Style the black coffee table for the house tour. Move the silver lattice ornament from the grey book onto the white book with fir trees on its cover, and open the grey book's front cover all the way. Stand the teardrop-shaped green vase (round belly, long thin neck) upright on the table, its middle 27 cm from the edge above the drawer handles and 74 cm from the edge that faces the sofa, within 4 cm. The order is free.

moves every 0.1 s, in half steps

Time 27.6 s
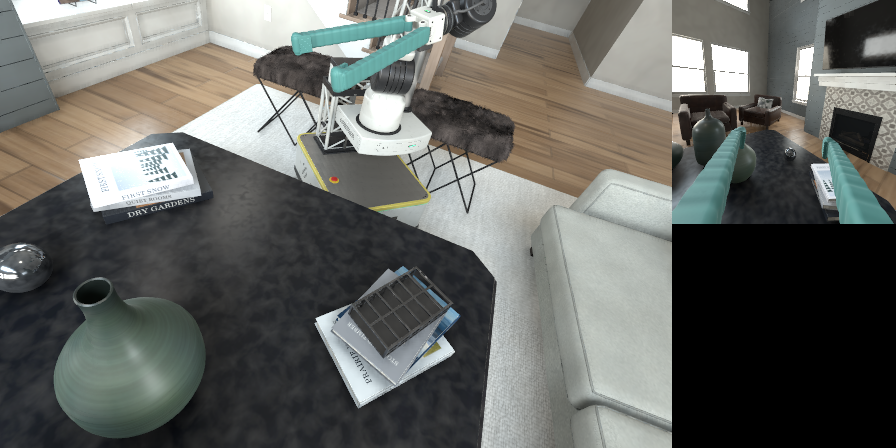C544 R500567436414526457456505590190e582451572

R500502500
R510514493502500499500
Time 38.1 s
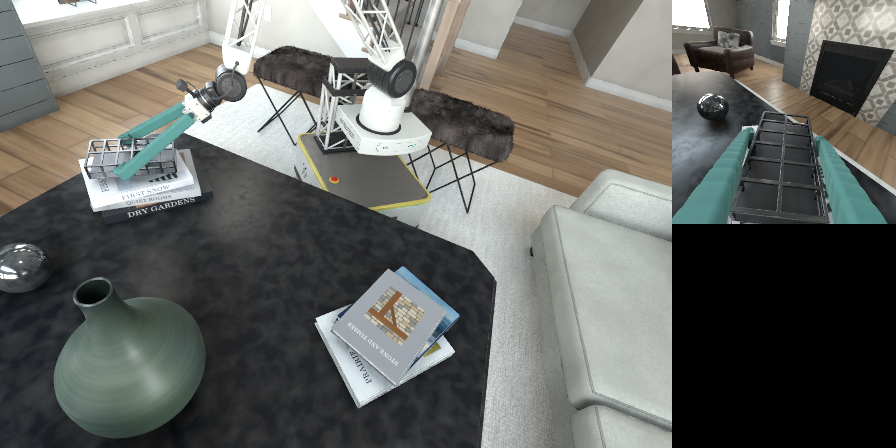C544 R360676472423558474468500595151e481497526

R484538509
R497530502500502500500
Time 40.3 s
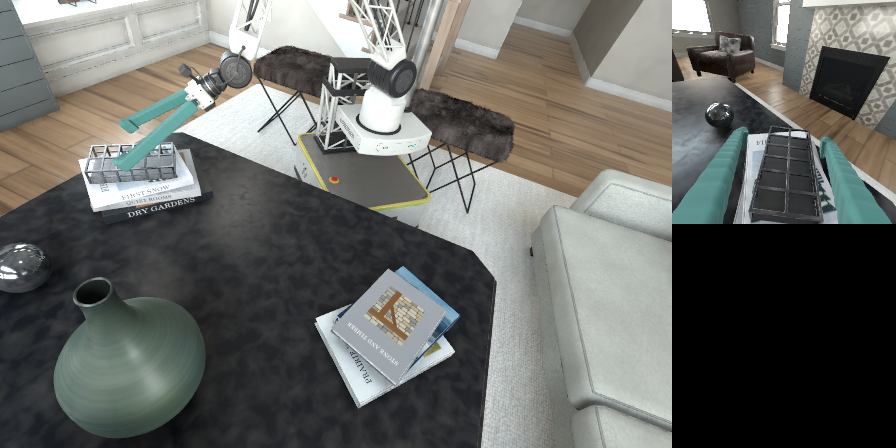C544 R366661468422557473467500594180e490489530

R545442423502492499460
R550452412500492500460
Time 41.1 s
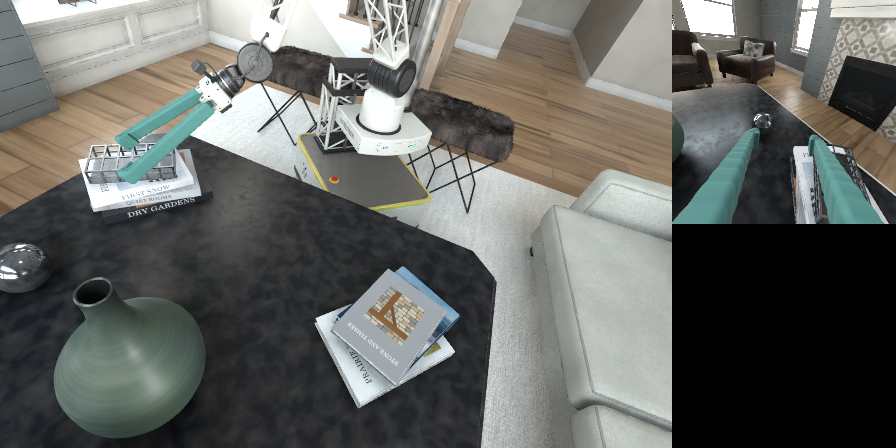C544 R387645432426558466458499591126e513481521

R557472407497490500500
R556470410499490498500
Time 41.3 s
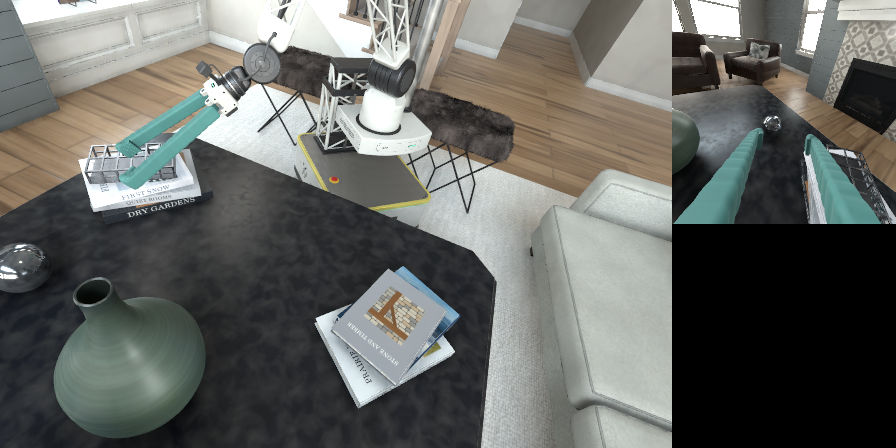C544 R394641420427557463454499589106e517480519

R556468410499490498500
R555468409498492501500
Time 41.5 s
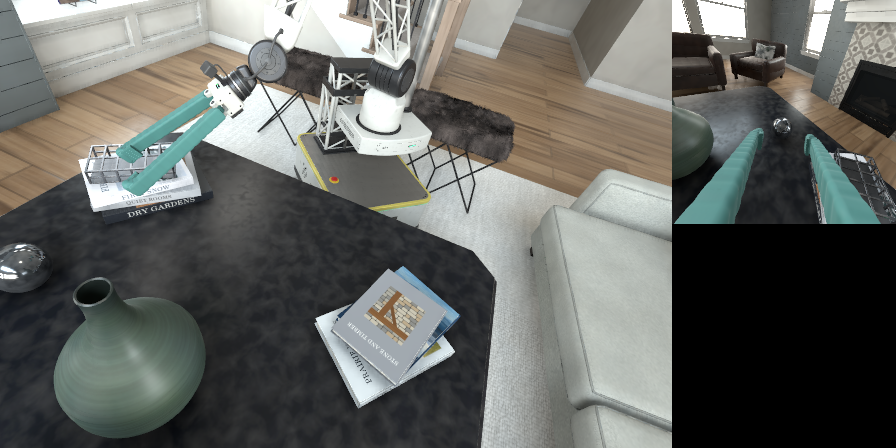C544 R399639413428558462453499588106e522479517

R554466407498492501500
R555466409499492498500
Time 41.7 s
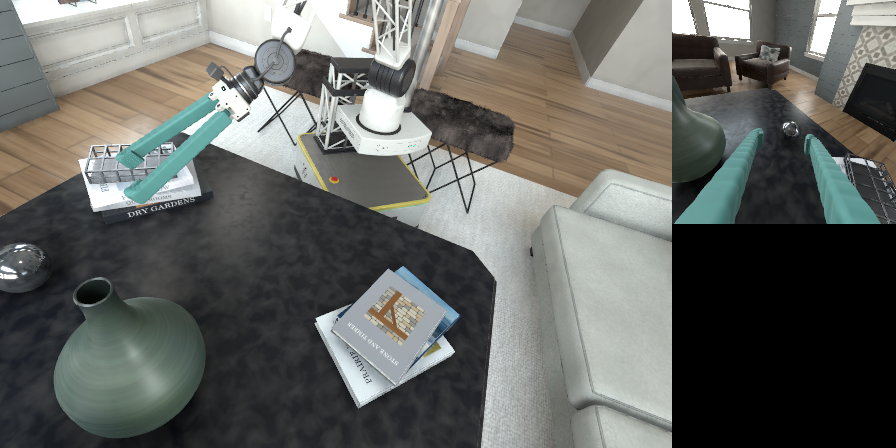C544 R406634400428557460450499587106e526479514

R554464411499492498500
R553464410497492500500
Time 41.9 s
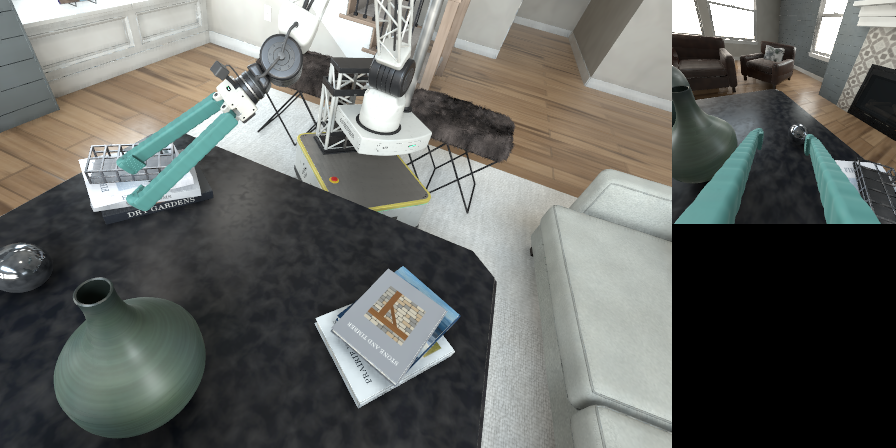C544 R410631393429558459449499586106e530479512

R553464410497492500500
R553462410
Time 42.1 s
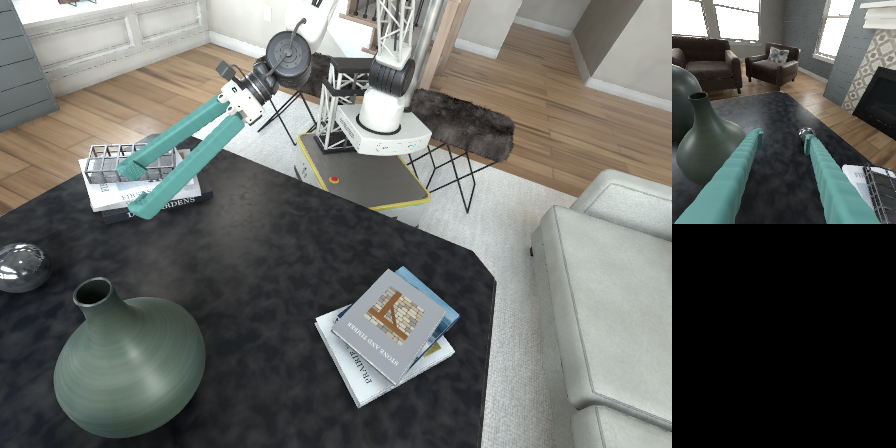C544 R418626381431558457447499585106e533479510

R556464410498492501500
R556466410498492501500
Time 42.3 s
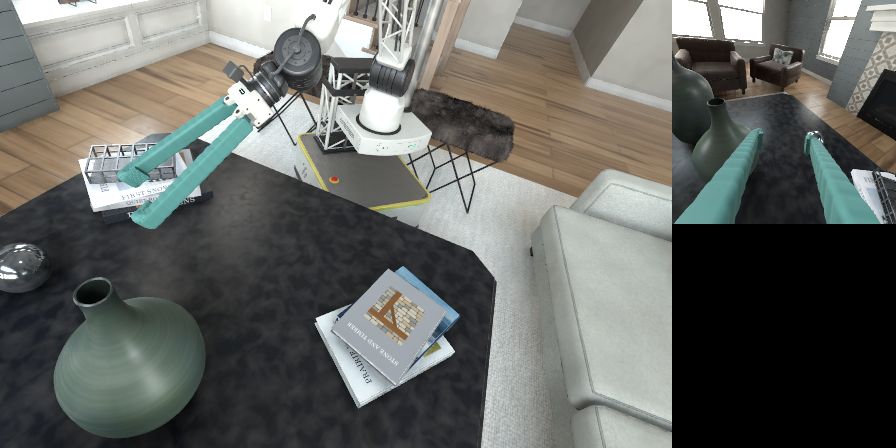C544 R424622372431558456445499584106e537480507

R554464411497492500500
R555466409497492500500
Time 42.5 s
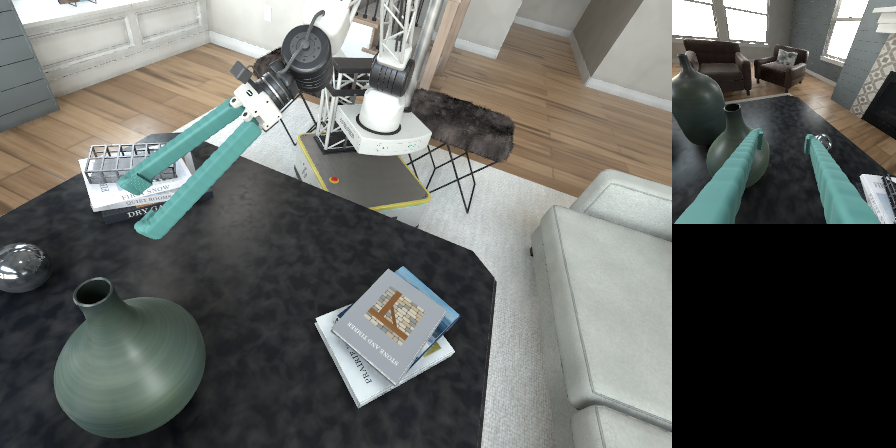C544 R429618362432558454444499583106e540481504

R555466409498492501500
R552468408498492501500
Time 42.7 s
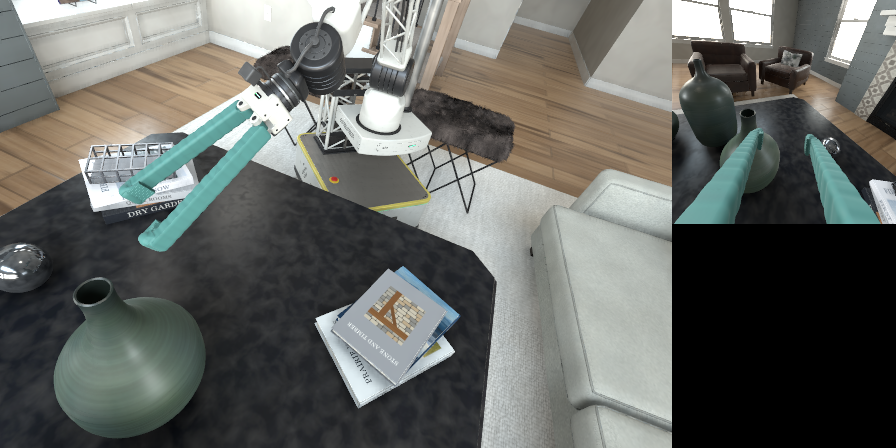C544 R435614352433558453442499581106e542482501

R549470408496492501500
R545474408496492501500
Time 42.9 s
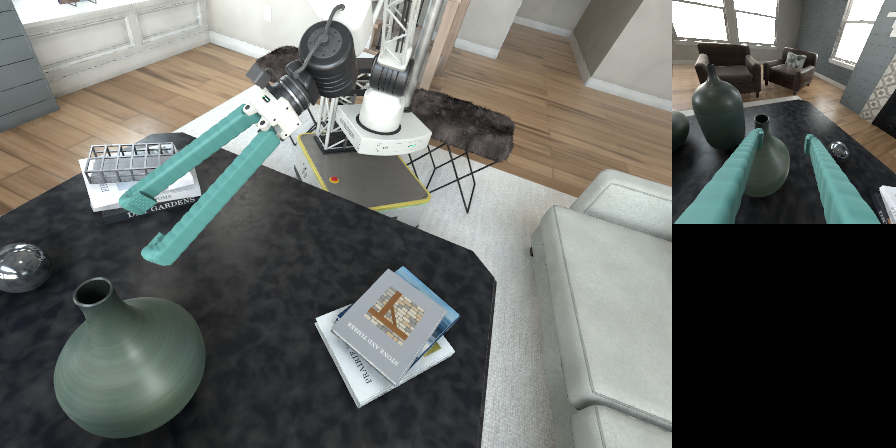C544 R440611343434558451440499580106e545484498

R538480413498492501500
R525488422498492501500
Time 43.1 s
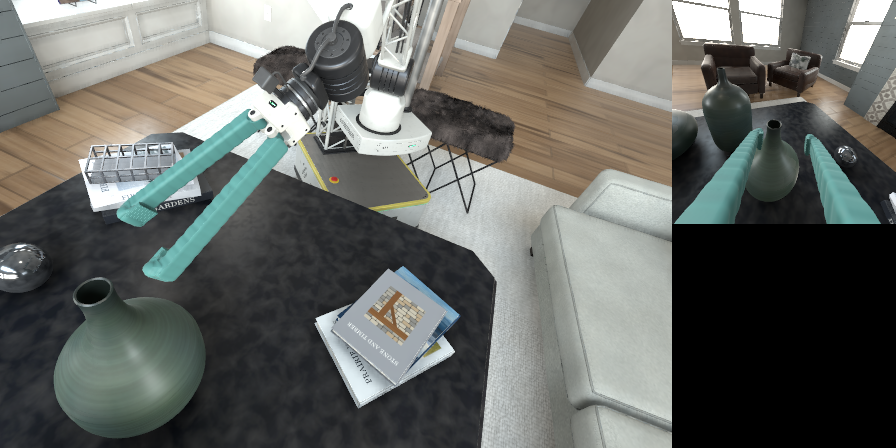C544 R444609334435558450438499579106e546486493

R507504438
R492510454
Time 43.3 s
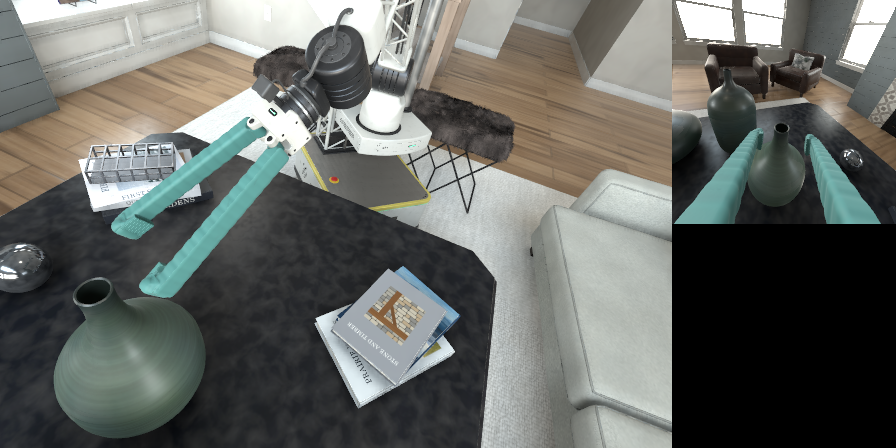C544 R445610328436558450438499578106e546489489

R491510474
R496504491
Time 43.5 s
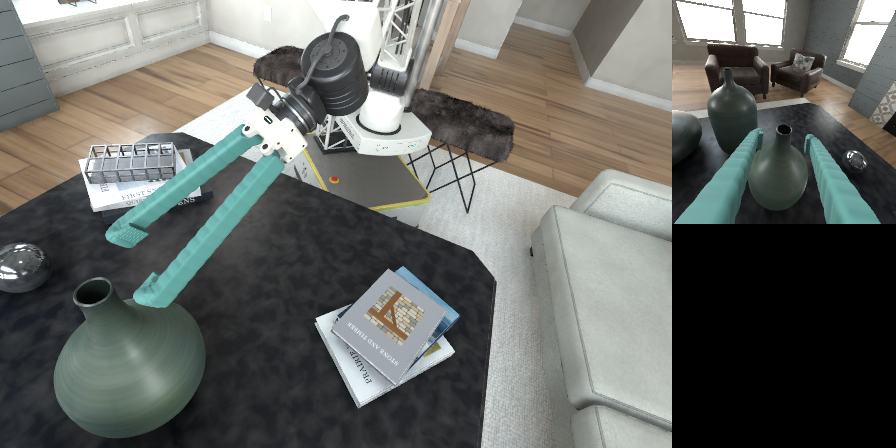C544 R444611325436558449437499578106e545492487

hold
hold
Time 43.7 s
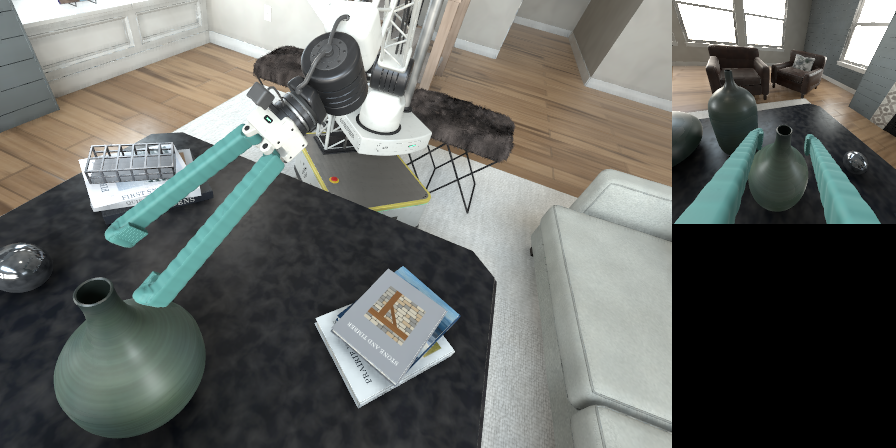C544 R444611325436557449437500578106e545491487

R485514489
R469528478500498500485
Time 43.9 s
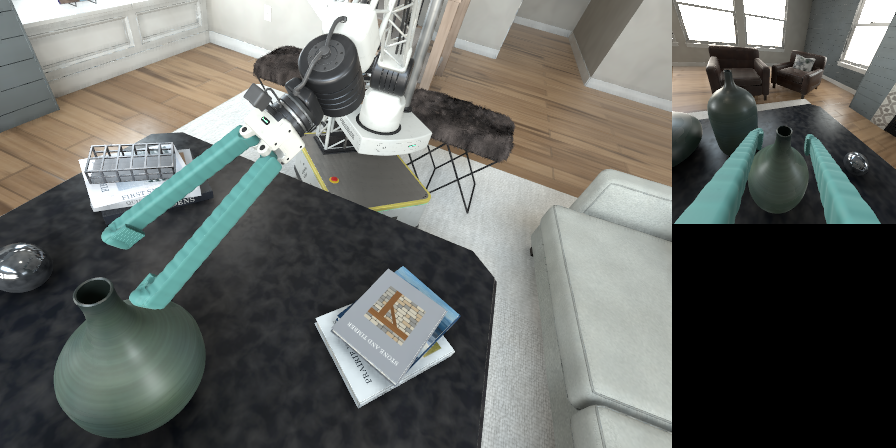C544 R442612324436557449437500578106e545492486

R458544469
R457540464498500501468
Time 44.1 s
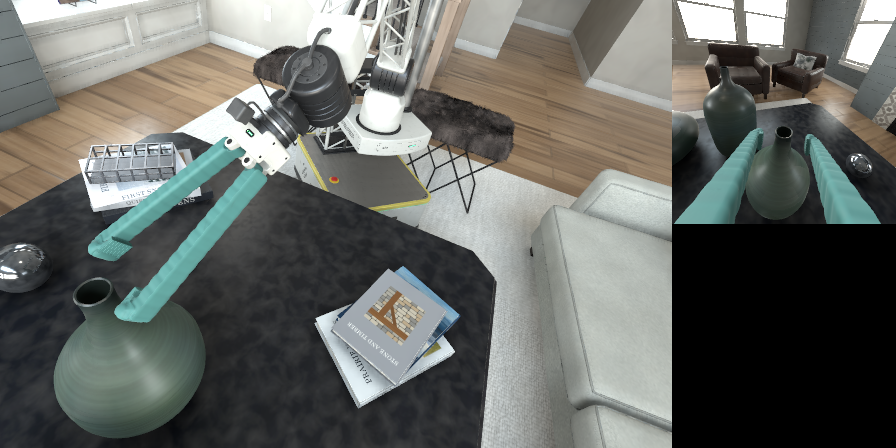C544 R437616320437558448437499577106e541496483

R460540465
R463536470498500501460
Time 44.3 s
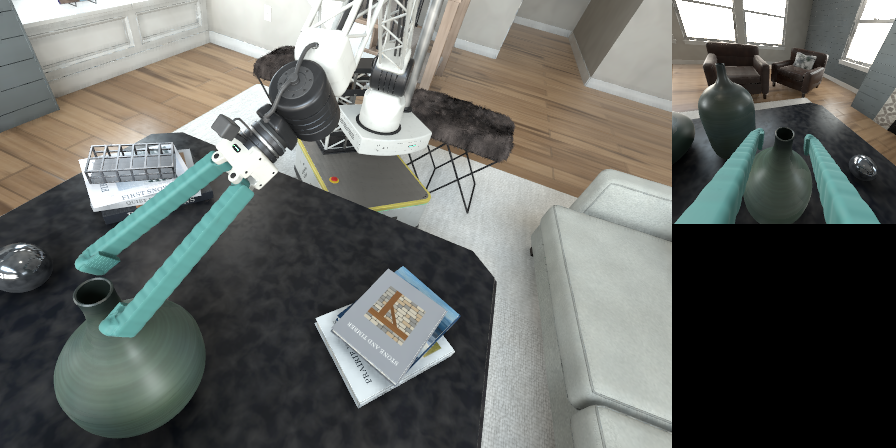C544 R433620317436558449437499578099e538501478

R468528476498500501460
R473522480498500501460
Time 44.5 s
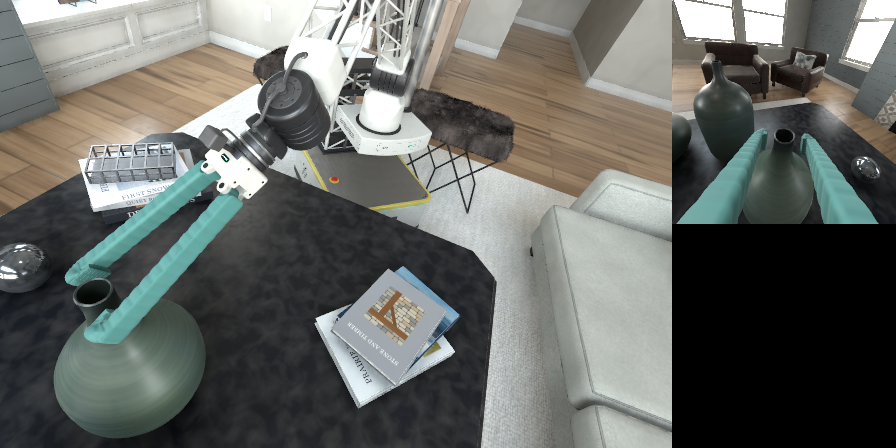C544 R430623314436558449437499578081e536504476

R487514489498498501460
R496504495498498501460
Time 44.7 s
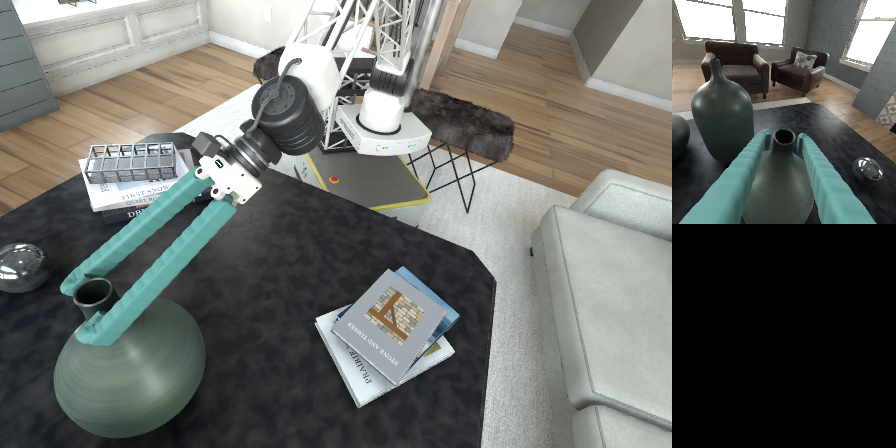C544 R428624313436558449437500578068e535506474

R501498502498500501460
R501502502500500500460
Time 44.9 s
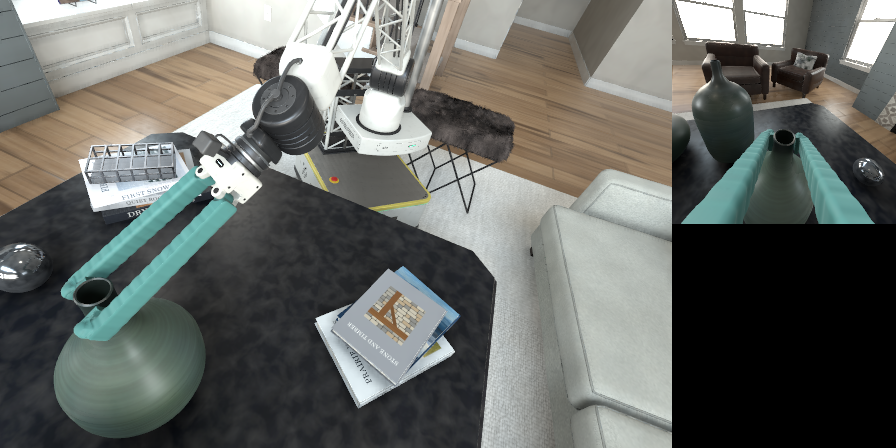C544 R428624313436557448437500577050e535506474

R501502502500500500460
R498502501500500500490
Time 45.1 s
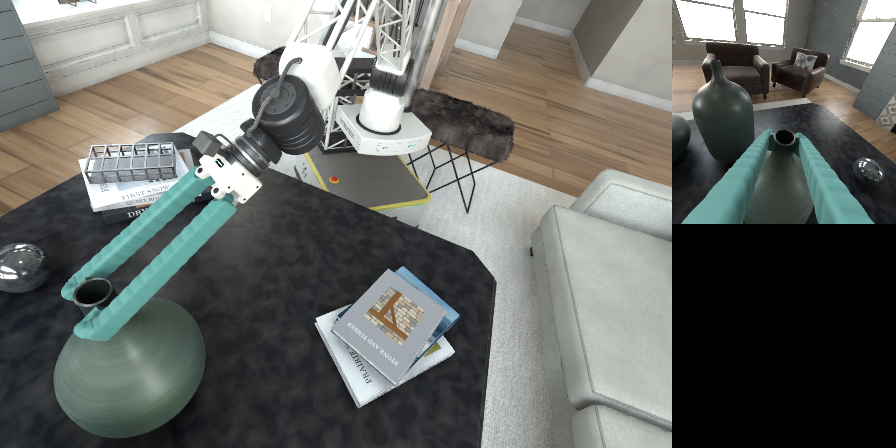C544 R429624313437557448437500577049e535506474

R501500502500500500490
R501494502500500500490
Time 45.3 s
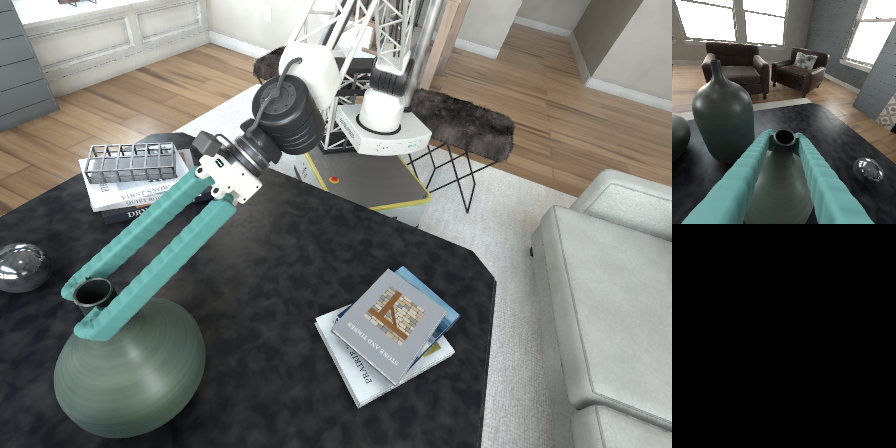C544 R428624313437557448437500577049e535506474

R501486502
R500472503
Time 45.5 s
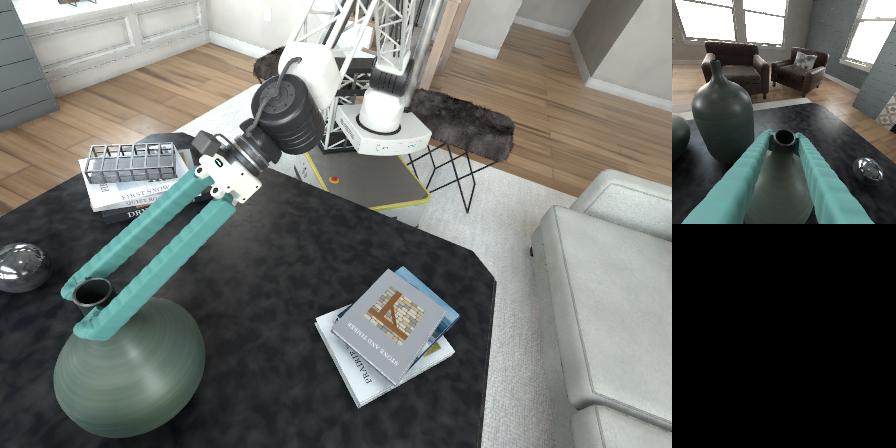C544 R428624313436558448437500577048e535506474

R501460502
R504460502
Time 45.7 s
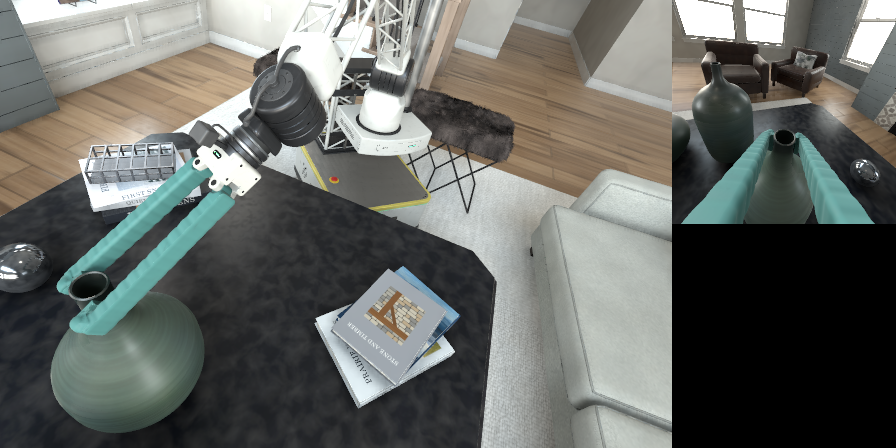C544 R428620313437559450437498577048e535505475

R503466500
R501474502
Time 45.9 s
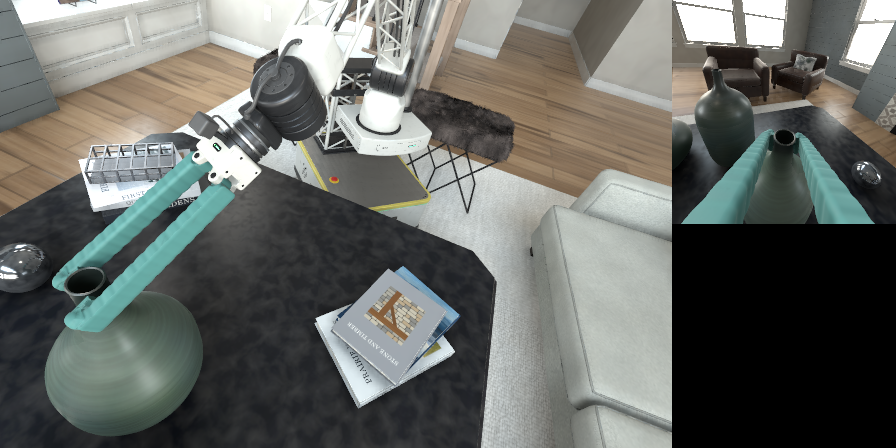C544 R428616312437556447436501577048e535504477

hold
hold
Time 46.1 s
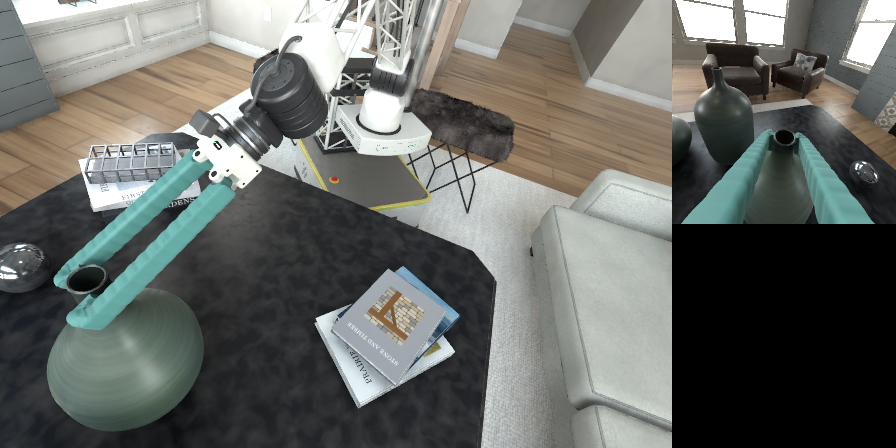C544 R428617314437558449437499577048e536503477

hold
R504490509
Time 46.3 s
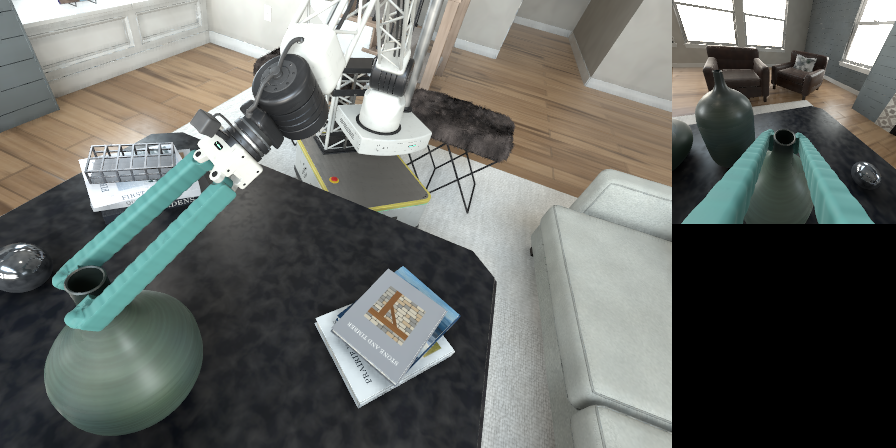C544 R429616312437556446436502577048e536503477

R510496527502502499500
R513492542
